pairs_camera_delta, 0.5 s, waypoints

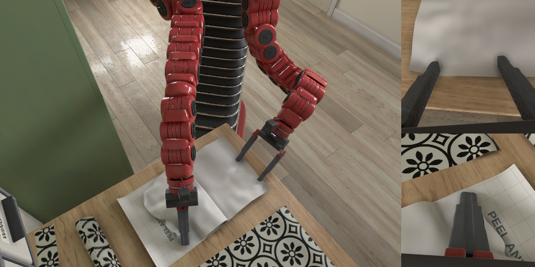R -41 281 750, 6 99 12, -100 7 -6, 0. L 153 105 877, -54 79 28, -67 -61 42, 80. Camera 1595, 0 -57 -82

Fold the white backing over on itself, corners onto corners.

R: position x=-9 y=+11 z=+3 rotation rx=-1.7 ry=+0.2 rz=-0.2 | L: position x=+0 y=+6 z=+8 rotation rx=+0.9 ry=+0.8 rz=-0.3 grip=+1
